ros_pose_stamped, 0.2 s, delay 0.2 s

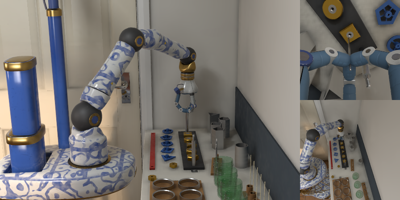R 448 356 125, -1 -3 -100, -46 89 -2, 0, tips 0 -8 131, 7 4 132, -7 3 132. Base. Camera 326 -1632 720, -2 97 -26, 100 1 -3
pose: {position: {x: 0.4479, y: 0.3559, z: 0.1247}, orientation: {x: 0.235, y: -0.972, z: 0.014, w: 0.009}}
gripper: {position: 0.0000}
thumb: {thumb_x: 0.0000, thumb_y: -0.0076, thumb_z: 0.1312}
index: {index_x: 0.0067, index_y: 0.0037, index_z: 0.1320}
middle: {middle_x: -0.0068, middle_y: 0.0029, middle_z: 0.1319}
base: {forward: 0.0000, left: 0.0000, turn_left: 0.000}

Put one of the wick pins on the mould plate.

pose: {position: {x: 0.4489, y: 0.3558, z: 0.1225}, orientation: {x: 0.235, y: -0.972, z: 0.005, w: 0.010}}
thumb: {thumb_x: 0.0000, thumb_y: -0.0046, thumb_z: 0.1302}
index: {index_x: -0.0013, index_y: -0.0003, index_z: 0.1270}
middle: {middle_x: 0.0022, middle_y: 0.0019, middle_z: 0.1269}
base: {forward: 0.0000, left: 0.0001, turn_left: 0.000}
